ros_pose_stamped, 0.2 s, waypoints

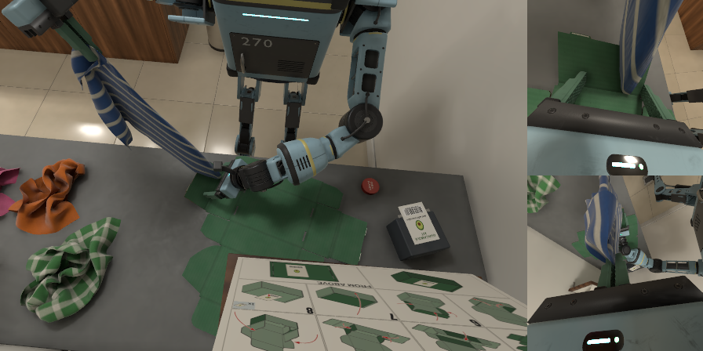R 429 -332 477, 11 42 -90, -96 28 2, 4. L 463 -141 22, -19 -67 -71, -96 28 -2, 96. Base. Camera 858 28 896, -44 -2 -90, -10 99 3
right_pose: {position: {x: 0.4289, y: -0.3316, z: 0.4770}, orientation: {x: -0.582, y: 0.783, z: 0.138, w: 0.171}}
right_gripper: {position: 0.0038}
left_pose: {position: {x: 0.4628, y: -0.1408, z: 0.0222}, orientation: {x: 0.552, y: -0.743, z: 0.232, w: 0.298}}
left_gripper: {position: 0.0964}
base: {forward: 0.0000, left: 0.0000, turn_left: 0.000}

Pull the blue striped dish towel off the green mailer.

right_pose: {position: {x: 0.4299, y: -0.3356, z: 0.4842}, orientation: {x: -0.582, y: 0.783, z: 0.136, w: 0.173}}
right_gripper: {position: 0.0000}
left_pose: {position: {x: 0.4621, y: -0.1355, z: -0.0044}, orientation: {x: 0.560, y: -0.748, z: 0.214, w: 0.285}}
left_gripper: {position: 0.0963}
base: {forward: -0.0006, left: 0.0003, turn_left: 0.000}
